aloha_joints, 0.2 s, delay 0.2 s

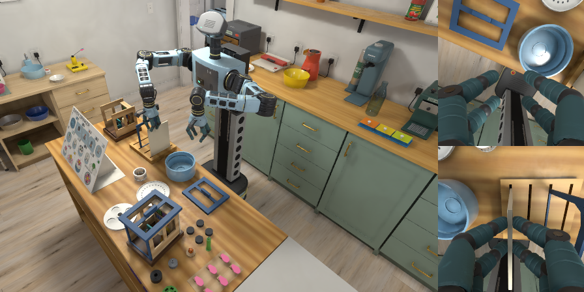R joints 99 14 -100 81 -79 82 -30, 497 -6 215, 0 3 -100, 8 -100 -3, 1, tips 18 -9 131, 19 8 131, -19 7 131, -19 -10 133. L joints 112 70 -101 117 -79 95 -18, 414 283 279, 0 0 -100, 43 -90 0, 28, tips 19 22 131, 19 -22 131, -19 -22 131, -19 22 131. Torso joints 720. Base. Camera 1092 1116 1100, -54 -55 -63, -73 68 4
[1.954, 1.224, -1.760, 2.046, -1.380, 1.659, -0.312, 0.25, 0.019, 0.022, 0.131, 0.019, -0.022, 0.131, -0.019, -0.022, 0.131, -0.019, 0.022, 0.131, 1.729, 0.252, -1.752, 1.411, -1.385, 1.423, -0.521, 0.01, 0.018, -0.009, 0.131, 0.019, 0.008, 0.131, -0.019, 0.007, 0.131, -0.019, -0.010, 0.133, 0.720, 0.000, 0.000, 0.000]

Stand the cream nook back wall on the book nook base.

[1.953, 1.224, -1.760, 2.048, -1.381, 1.658, -0.311, 0.25, 0.019, 0.022, 0.131, 0.019, -0.022, 0.131, -0.019, -0.022, 0.131, -0.019, 0.023, 0.131, 1.906, 0.261, -1.663, 1.366, -1.240, 1.607, -0.448, 0.00, 0.018, 0.000, 0.128, 0.019, -0.004, 0.126, -0.019, -0.005, 0.125, -0.019, 0.000, 0.129, 0.720, 0.000, 0.000, 0.000]
